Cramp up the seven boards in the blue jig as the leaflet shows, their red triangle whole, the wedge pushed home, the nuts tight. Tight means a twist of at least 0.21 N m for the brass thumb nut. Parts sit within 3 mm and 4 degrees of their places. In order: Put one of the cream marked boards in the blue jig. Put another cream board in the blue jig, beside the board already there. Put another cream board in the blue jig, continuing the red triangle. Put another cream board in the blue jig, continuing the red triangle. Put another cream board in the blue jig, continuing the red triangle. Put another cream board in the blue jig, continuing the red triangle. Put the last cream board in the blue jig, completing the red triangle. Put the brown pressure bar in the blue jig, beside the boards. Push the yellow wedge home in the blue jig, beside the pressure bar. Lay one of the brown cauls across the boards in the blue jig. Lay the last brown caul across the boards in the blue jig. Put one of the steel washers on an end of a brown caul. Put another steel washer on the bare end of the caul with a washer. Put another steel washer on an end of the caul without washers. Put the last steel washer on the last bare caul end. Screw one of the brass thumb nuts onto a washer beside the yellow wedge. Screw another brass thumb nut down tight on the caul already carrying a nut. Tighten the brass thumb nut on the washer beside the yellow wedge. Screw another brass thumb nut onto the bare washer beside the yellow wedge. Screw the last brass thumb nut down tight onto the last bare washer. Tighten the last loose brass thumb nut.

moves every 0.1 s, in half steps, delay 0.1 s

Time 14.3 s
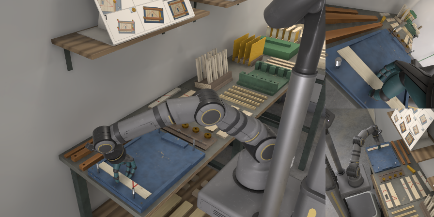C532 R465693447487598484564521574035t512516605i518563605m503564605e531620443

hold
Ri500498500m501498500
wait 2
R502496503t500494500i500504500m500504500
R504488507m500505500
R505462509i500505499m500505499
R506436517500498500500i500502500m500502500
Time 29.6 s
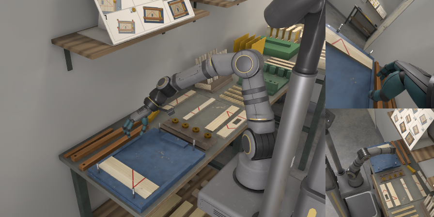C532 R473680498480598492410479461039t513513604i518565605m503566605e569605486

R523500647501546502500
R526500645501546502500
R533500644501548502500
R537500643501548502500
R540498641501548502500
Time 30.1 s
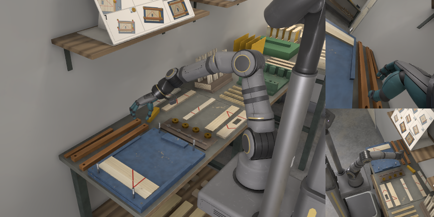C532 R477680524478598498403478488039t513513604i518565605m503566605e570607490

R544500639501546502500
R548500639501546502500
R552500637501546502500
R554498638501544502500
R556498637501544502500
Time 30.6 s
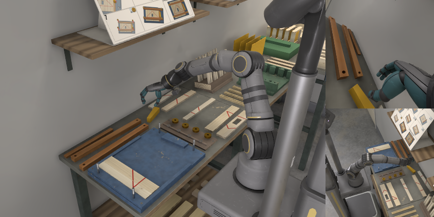C532 R486680552478597505405477519039t513513604i518565605m503566605e571610495

R558498636501542502500
R559502633500540500500
R557506627500538500500
R553514620501536502500
R544528600501530502500
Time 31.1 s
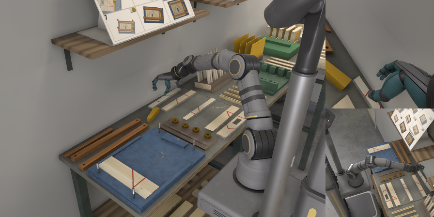C532 R497680579479597511414477545039t513513604i518565605m503566605e570616502

R533540578503524501500
R522546548502516499500
R510542524502510499500
R502530508
hold
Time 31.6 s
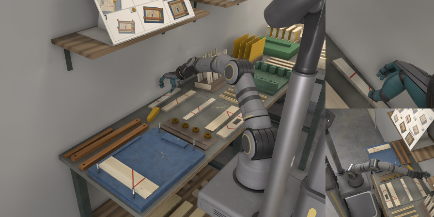C532 R504688595481597514423476559039t513513604i518565605m503566605e568625508

R500506500
hold
hold
hold
R500512500495500496500
R498522501492500491500
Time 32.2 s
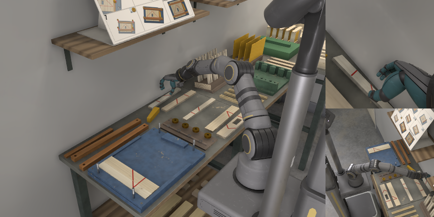C532 R504689595481597515423476559039t513513604i518565605m503566605e568625508

R498534501490500487500
R498536501490502487500
R498536501
R500532500
R500522500497500495500
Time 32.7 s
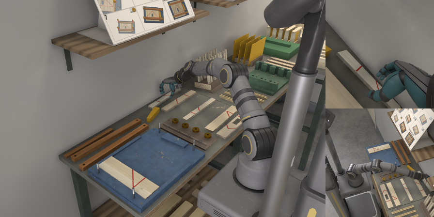C532 R504695595488599509422485561039t513513604i518565605m503566605e564628510

R502514499495500491500
R502506499490498487500
R502504499488500484500
R502504499488500484500
R501502497489500486500
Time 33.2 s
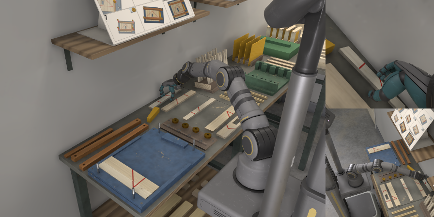C532 R505698594494600505421492561040t513513604i518566605m503566605e561631510

R499502498
R500500500497500495500
hold
Rm500501500
hold
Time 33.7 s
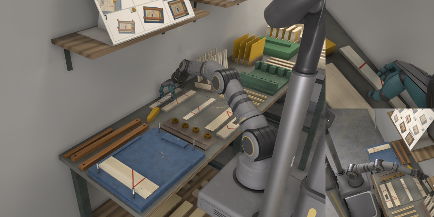C532 R505699594500600500421500561039t513513604i518566605m503565605e558634510

hold
Rt500505500i500495500m500495500
hold
Rt500505500i500495500m500495500
Rt500504500i500495500m500495500
Rt500504500i500495500m500495500
Rt500504500i500495500m500495500
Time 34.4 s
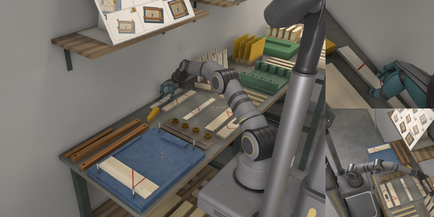C532 R505699594500600500421500561028t513519604i518559605m503559605e558634510

Rt500499500i500495500m500495500
Rt500504499i500498499m500499499
Rt501511498i499495499m500499499
Rt501517496i499493498m500498499
R500484500m500496499
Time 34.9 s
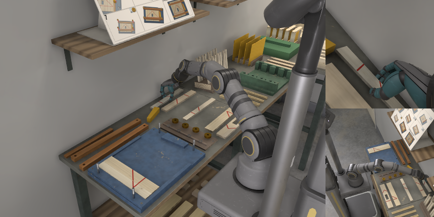C532 R505699594500600500421500561023t513521604i518556605m503556605e558634510

R500454500t501515496i500489497m500493498
R493426485500496500500
R485410460500488500500
R469420425500478500500
R457448393500468500500
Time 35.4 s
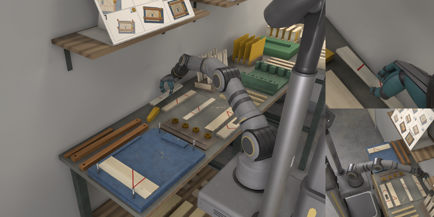C532 R504690592500600500420500560022t513521604i518556605m503556605e558630508

R447476373500460500500
R443492362498454501500
R441498358497452499500
R442500357497450499500
R446500355499448498500
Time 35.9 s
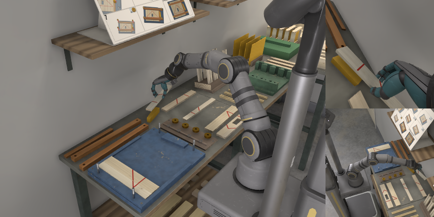C532 R494684569500600501407499537022t513521604i518555605m503556605e561616498

R450500358500448500500
R454498357500448500500
R460500359498448501500
R466500357497448499500e501476462
R470500357497446499500
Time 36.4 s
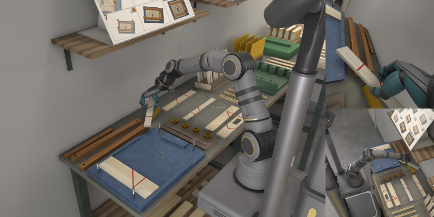C532 R484684540500600501400500503022t513521604i518555605m503556605e562609490

R475498354497446499500
R481498355500448500500
R486500352500448500500
R490500352500448500500
R494500350497448499500
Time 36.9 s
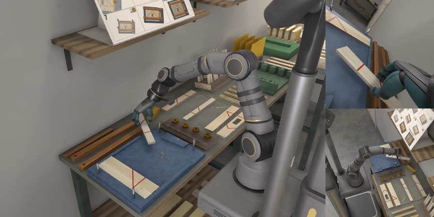C532 R479684508500600501407500463022t513521604i518555605m503556605e563604481

R497498348497450499500
R498500349497452499500
R499500354500456500500
R500504367500460500500
R499512386500466500500
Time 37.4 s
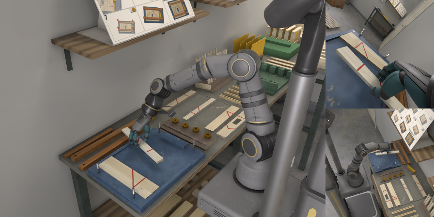C532 R479684481500600500422500437022t513521604i518555605m503556605e563602475

R501522416499476498500
R500530449498484501500
R501528474
R500520493498496501500
hold
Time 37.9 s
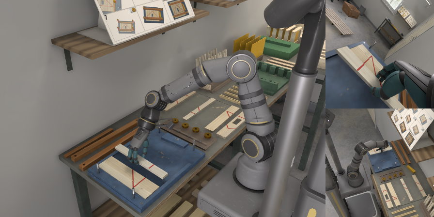C532 R479688464500600500434500425022t513521604i518555605m503556605e561602474

hold
R501500502
R500500500
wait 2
R499504503500500504500
R499510503501500506500
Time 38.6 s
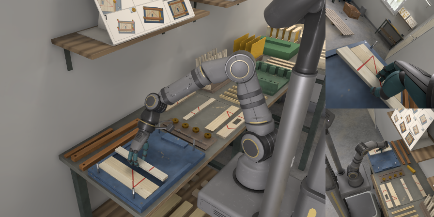C532 R479689464500600500435500424022t513521604i518555605m503556605e560603475

R501516502
R500518500
R502516499499500503500
R503514498498500501500
R504512500497500499500
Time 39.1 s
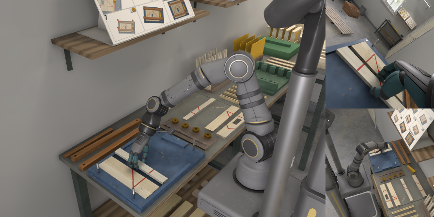C532 R479693464497600500435498424022t513521604i518555605m503556605e560603476

R503510501498500497500
R499508503498500497500
R498506501498500497500
hold
hold
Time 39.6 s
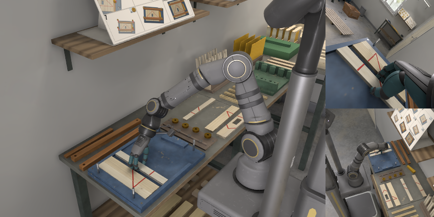C532 R479694464498600499435498424022t513521604i518555605m503556605e559604477

hold
Rt501512497i499492498m500496499
R499500503499500498500t500504499i500497499m500499499
Rt500499500i500501500m500501500
R501500502498500501500t500499500m500502500
R501496502489500509500t500499500i500502500m500502500
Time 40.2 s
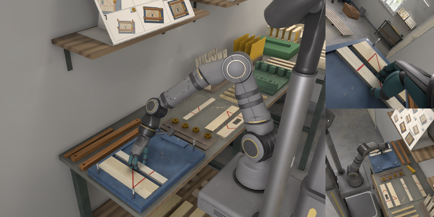C532 R479694464499600498435498424025t512519605i518556606m503556605e558604477

R504492502479500520500t500498500i500503500m500503500
R502490503469500526500t500497500i500504500m500504500
R501492502468500528500t500498500
R495494496476500522500t501500500
R489496490t500501500
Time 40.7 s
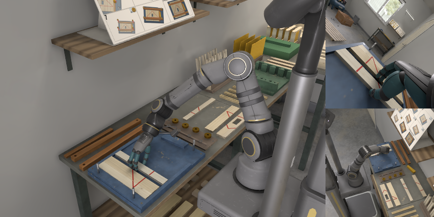C532 R478693463486598483436478426032t512516605i518561606m503561605e561605483

R486498485t500501500
R486498485
R489500490
R494500494
hold
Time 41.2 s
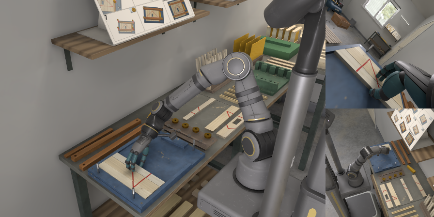C532 R476693461482596479437473427031t513517605i518561606m503561605e560607486

hold
R500498500
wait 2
R502496503t500495500i500505500m500505500
R504488507t500489500i500510500m500510500
R507464508
R510436508t500495500
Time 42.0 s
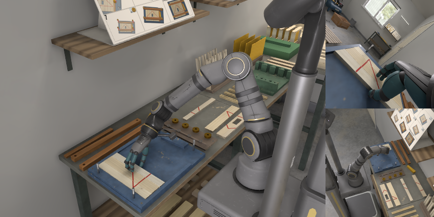C532 R476692461482596479437473427041t512512605i518566606m503566605e561607485

R526410520502510499500
R547400535503520498500
R577418554504532495500
R598444570504540495500
R611474580503546493500
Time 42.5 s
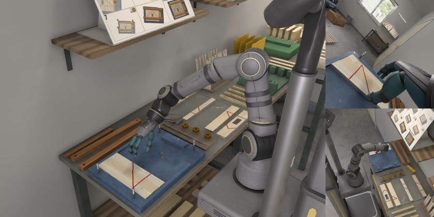C532 R482677465481597482431474432051t512507605i518571606m503571605e570599470

R617488586503548493500
R617496586504550491500
R616498584504550491500
R612500582504550491500
R611500580502550492500
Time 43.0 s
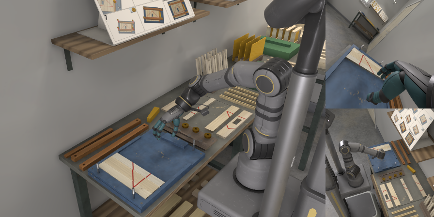C532 R504673482481598491412479458051t512507605i518571606m503571605e576598444

R609500581501550490500
R608500580501550490500
R607500581501550490500
R608500580501550490500e481506488
R607500581500552488500
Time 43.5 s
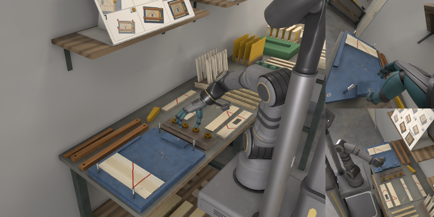C532 R526673498485599498402485490051t512507605i518571606m503571605e576600435

R609502581500552488500
R609502581498552489500
R611500585498550489500
R614500585497550490500
R616500589498550489500
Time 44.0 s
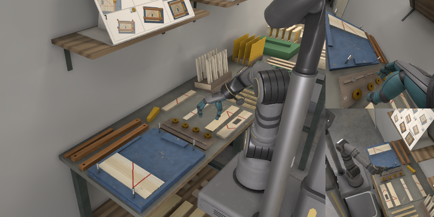C532 R547673513491600502403491524051t512507605i518571606m503571605e573600437

R619504590497550490500
R619512590497550490500
R610534583497546490500
R594556572498540492500
R569576552497530495500
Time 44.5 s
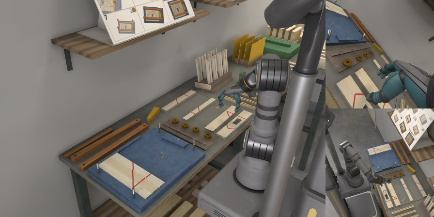C532 R572676532498600501418498557051t512507605i518571606m503571605e578597453

R543582533498518497500
R521572515
R509556507501504497500
R501534502
R498520501
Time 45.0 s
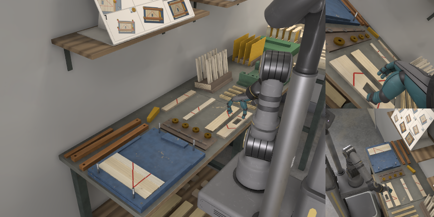C532 R579688537499600500424499565051t512507605i518571606m503571605e582597462

R498508501
hold
hold
hold
R501520502
R503540501
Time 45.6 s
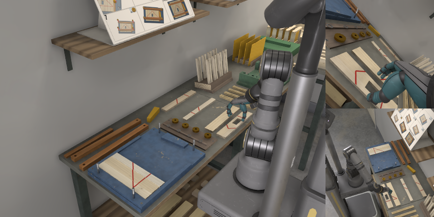C532 R579691537500600500424500565051t512507605i518571606m503571605e583597463

R502550499
R502544499
R500528500
hold
hold
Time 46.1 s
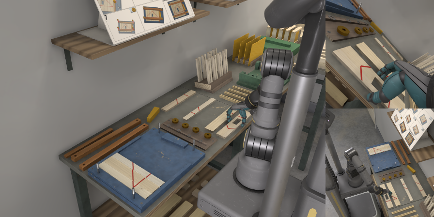C532 R580698537500600500424500565051t512507605i518571606m503571605e585598468

hold
Rt500503500i500498500m500497500
Rt500505500i500495500m500495500
Rt500505500
Rt500504500i500495500m500495500
Rt500504500i500495500m500495500
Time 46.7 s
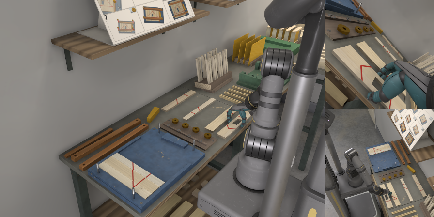C532 R580699537500600500424500565044t512510605i518567606m503567605e585598469

Rt500499500i500495500m501500500
Rt500504500i500498500m500499500
Rt501510499i500495499m500498499
Rt501517497i499492498m500495498
Ri499491498
R498496501t501516497i499490498m500494499
R498472501
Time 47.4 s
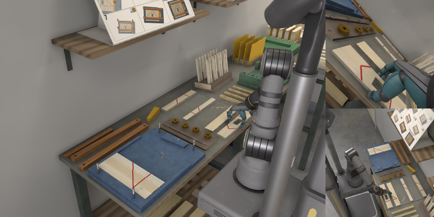C532 R580699537500600500424500565040t513512604i518565605m503565605e585598469

R495442503
R483408503
R464390505
R429398510
R398420512498504501500e465498449
